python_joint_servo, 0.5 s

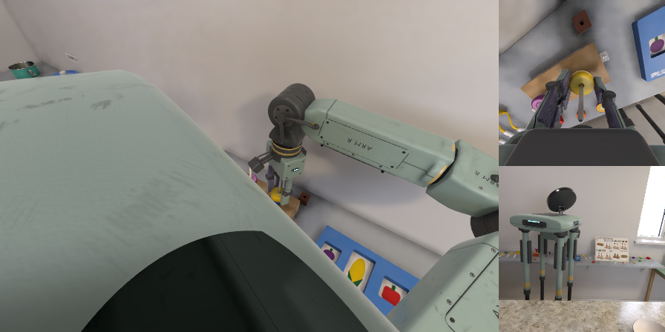R joints 8 99 -79 120 -77 95 -57, 472 327 94, 0 0 -100, -17 -99 0, 39. Torso joints 619. Base. Camera 201 67 551, 40 59 -70, 83 -56 0
arm.servo_j([0.140, 1.732, -1.378, 2.092, -1.335, 1.658, -0.991])
arm.gripper.move(0.039)
torso.move(0.619)
base.move(0.000, 0.000, 0.000)

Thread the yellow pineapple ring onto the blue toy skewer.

arm.gripper.move(0.056)
